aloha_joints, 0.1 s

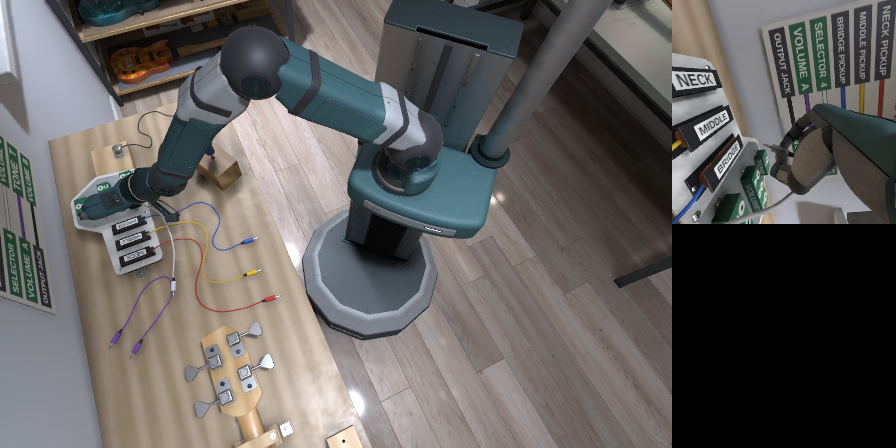R joints 64 47 100 -34 -39, 358 -629 899, -10 -65 -75, 80 -50 33, 0, tips 18 35 106, 19 55 109, 6 45 63. Torso joints 620. Base. Camera 562 6 1712, -41 -12 -90, -35 94 3
[1.114, 0.825, 1.751, -0.593, -0.675, 0.00, 0.018, 0.035, 0.106, 0.019, 0.055, 0.109, 0.006, 0.045, 0.063, 0.620, 0.000, 0.000, 0.000]

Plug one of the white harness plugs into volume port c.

[1.144, 0.856, 1.705, -0.606, -0.837, 0.00, 0.021, 0.052, 0.096, 0.023, 0.038, 0.096, 0.006, 0.045, 0.063, 0.620, 0.000, 0.000, 0.001]
